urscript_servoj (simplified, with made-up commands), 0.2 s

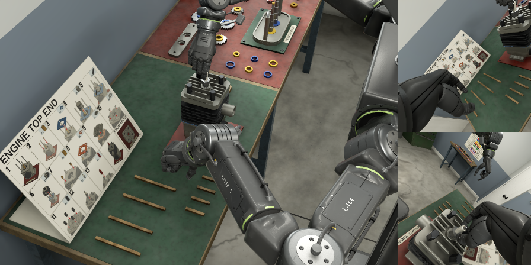R joints 99 33 -100 84 128 -61 -56, 533 -52 1066, 2 2 -100, -11 99 1, 8, tips 12 25 104, 13 54 105, 6 36 62, -8 34 55, -18 33 50. L joints 124 82 -120 128 75 -59 36, 453 287 1072, 0 0 -100, -96 26 0, 14, tips 13 -20 105, 13 -58 106, 5 -36 62, -8 -34 56, -18 -33 50. Torso joints 759. Base. Camera 150 930 1954, 26 -63 -73, -92 -38 1
right: servoj([1.7348, 0.5799, -1.7431, 1.4697, 2.2295, -1.0583, -0.9744])
right: rq_move(231)
right: set_thumb([0.012, 0.025, 0.104])
right: set_index([0.013, 0.054, 0.105])
right: set_middle([0.006, 0.036, 0.062])
right: set_ring([-0.008, 0.034, 0.055])
right: set_little([-0.018, 0.033, 0.050])
left: servoj([2.1591, 1.4334, -2.0865, 2.2426, 1.3116, -1.0262, 0.6245])
left: rq_move(210)
left: set_thumb([0.013, -0.020, 0.105])
left: set_index([0.013, -0.058, 0.106])
left: set_middle([0.005, -0.036, 0.062])
left: set_ring([-0.008, -0.034, 0.056])
left: set_little([-0.018, -0.033, 0.050])
set_torso([0.759])
set_base([0.000, 0.000, 0.0000])

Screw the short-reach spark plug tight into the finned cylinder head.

right: servoj([1.6983, 0.5040, -1.7011, 1.3244, 2.3200, -1.2565, -1.2907])
right: set_ring([-0.008, 0.033, 0.055])
right: set_little([-0.017, 0.033, 0.050])
left: servoj([2.1595, 1.4340, -2.0863, 2.2443, 1.3112, -1.0271, 0.6256])
left: set_thumb([0.013, -0.021, 0.105])
left: set_ring([-0.008, -0.034, 0.055])
left: set_little([-0.017, -0.033, 0.050])
set_base([0.000, 0.000, -0.0001])
